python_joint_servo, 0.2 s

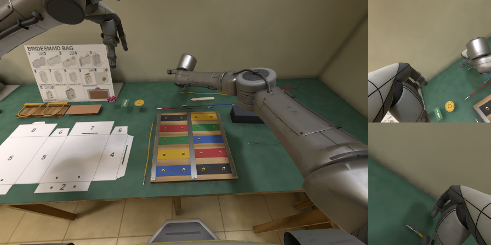R joints 82 18 -89 51 55 -54 72, 875 -36 45, 3 -1 -100, 99 -10 4, 23, tips 15 24 123, 17 80 124, 7 47 80, -11 43 72. L joints 79 61 -42 125 72 -103 74, 603 182 360, 0 0 -100, -100 0 0, 73, tips 9 10 133, 17 -112 134, 7 -47 81, -11 -43 72. Torso joints 662. Base. Head -2 49. Camera 135 -2 557, 66 -3 -75, -4 -100 0
right.servo_j([1.424, 0.321, -1.552, 0.886, 0.964, -0.935, 1.252])
right.gripper.move(0.023)
right.move_thumb(0.015, 0.024, 0.123)
right.move_index(0.017, 0.080, 0.124)
right.move_middle(0.007, 0.047, 0.080)
right.move_ring(-0.011, 0.043, 0.072)
left.servo_j([1.372, 1.061, -0.734, 2.185, 1.256, -1.797, 1.290])
left.gripper.move(0.073)
left.move_thumb(0.009, 0.010, 0.133)
left.move_index(0.017, -0.112, 0.134)
left.move_middle(0.007, -0.047, 0.081)
left.move_ring(-0.011, -0.043, 0.072)
torso.move(0.662)
base.move(0.000, 0.000, 0.000)
head.move(-0.040, 0.848)

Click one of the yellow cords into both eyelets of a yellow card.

right.servo_j([1.424, 0.321, -1.552, 0.887, 0.964, -0.935, 1.253])
right.gripper.move(0.015)
right.move_thumb(0.015, 0.025, 0.123)
right.move_index(0.018, 0.073, 0.122)
right.move_middle(0.007, 0.047, 0.079)
right.move_ring(-0.011, 0.043, 0.070)
left.gripper.move(0.074)
left.move_index(0.016, -0.113, 0.135)
left.move_middle(0.007, -0.047, 0.080)
left.move_ring(-0.010, -0.043, 0.071)
